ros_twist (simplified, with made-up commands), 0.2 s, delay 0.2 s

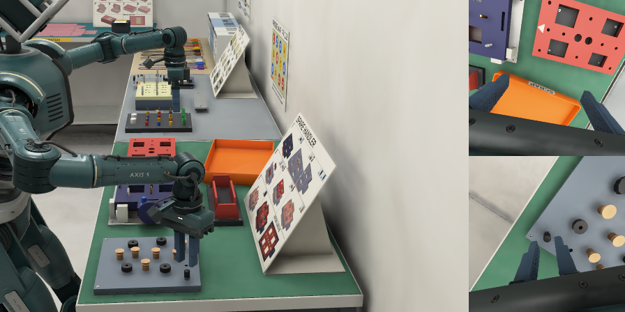R 455 -434 53, -1 1 -100, -77 64 1, 24. L 439 308 197, 1 -1 -100, -2 100 -1, 110. Base. Camera 427 -1732 763, 9 94 -34, 100 -9 2

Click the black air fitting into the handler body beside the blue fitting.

right_twist: {linear: {x: 0.005, y: 0.010, z: -0.071}, angular: {x: -0.04, y: 0.00, z: 0.00}}
right_gripper: {position: 0.024}
left_twist: {linear: {x: 0.000, y: 0.000, z: 0.000}, angular: {x: 0.00, y: 0.00, z: 0.00}}
left_gripper: {position: 0.110}
cmd_vel: {linear: {x: 0.000, y: 0.000}, angular: {z: 0.00}}
